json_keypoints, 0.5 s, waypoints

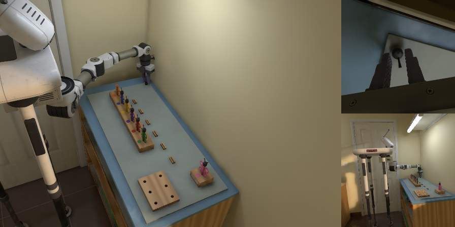R 820 383 43, 6 -10 -99, 50 -86 11, 23. Base. Camera 155 -1020 1117, 40 64 -66, 88 -46 9
{"arm": {"points": [813.1, 394.9, 162.4, 809.1, 401.9, 40.8, 830.9, 364.9, 45.6]}, "base": [0.0, 0.0, 0.000]}

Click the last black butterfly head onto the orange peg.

{"arm": {"points": [813.0, 394.1, 160.3, 814.9, 391.4, 40.0, 825.1, 374.1, 42.2]}}
